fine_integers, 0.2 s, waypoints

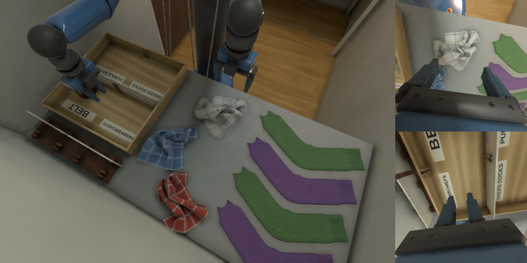R 503 -105 168, -1 3 -100, -100 -2 1, 26. L 268 283 205, 0 0 -100, 0 100 0, 94. Base. Camera 647 399 731, -31 -22 -93, -49 87 -4
50344,-10486,16798,-22355,21902,394,2647,26829,28337,20549,-5,31412,1,9400,0,0,0

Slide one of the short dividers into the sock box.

53739,-9430,17169,-22448,21994,64,2647,26812,28332,20550,-5,31412,-4,9400,-3,4,2
